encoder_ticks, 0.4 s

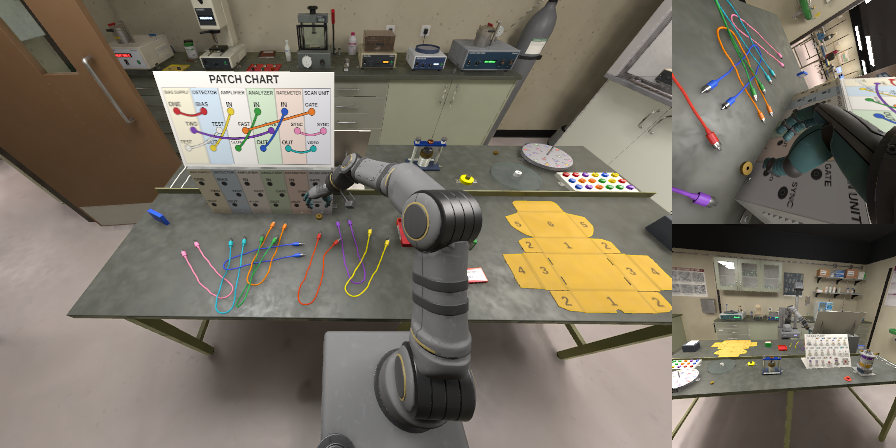R joints 3 36 22 84 33 43 -102, 556 218 146, 28 3 -96, 2 100 3, 37, tips 13 15 104, 20 64 105, 5 65 105. Torso joints 569. Base. Head 0 50. Camera 17 159 687, 64 0 -77, 0 -100 0
2078,2453,2297,2998,2418,2534,888,37,13,15,104,20,64,105,5,65,105,569,0,0,2048,2049,2617

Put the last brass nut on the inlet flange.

2085,2602,2330,2927,2399,2451,718,37,13,15,104,21,64,105,5,64,105,569,0,0,2048,2049,2617
